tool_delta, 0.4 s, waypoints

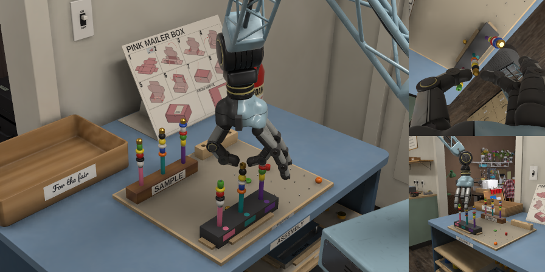R 98 740 1200, 8 100 -1, 99 -8 -15, 15, tips 0 -21 158, 30 97 176, 0 17 160, -30 95 175. Camera 919, 1 49 87, 100 -1 0

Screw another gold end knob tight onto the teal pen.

R501499498500508403506t500498500i500522486m500504500r500523486
